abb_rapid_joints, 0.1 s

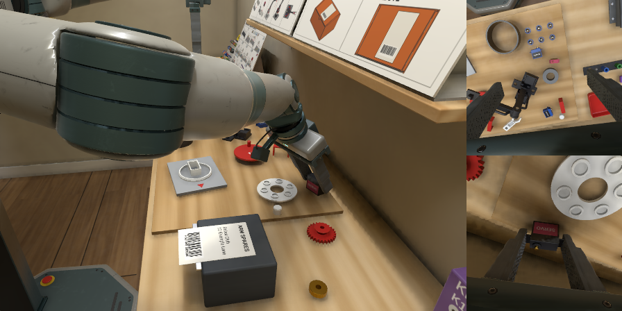R joints 83 29 -102 88 -119 49 -134, 774 -98 39, 48 23 -85, -43 90 0, 53. L joints 99 57 -83 117 101 -101 61, 516 311 261, 0 0 -100, 0 100 0, 128. Torso joints 692. Camera 522 -689 433, 9 88 -47, 99 -10 0
T_ROB_R: MoveAbsJ [83.3,29.3,-102.2,87.9,-118.8,49.2,-134.4], vmax, fine, tool0;
T_ROB_R: g_MoveTo 52.9;
T_ROB_L: MoveAbsJ [99.1,57.5,-82.7,117.1,101.2,-100.9,61.1], vmax, fine, tool0;
T_ROB_L: g_MoveTo 128.0;
Set_torso [691.9];

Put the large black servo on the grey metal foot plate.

T_ROB_R: MoveAbsJ [84.5,31.0,-102.0,92.3,-119.8,51.2,-131.9], vmax, fine, tool0;
T_ROB_R: g_MoveTo 41.2;
T_ROB_L: MoveAbsJ [99.1,57.5,-82.7,117.2,101.3,-100.9,61.2], vmax, fine, tool0;
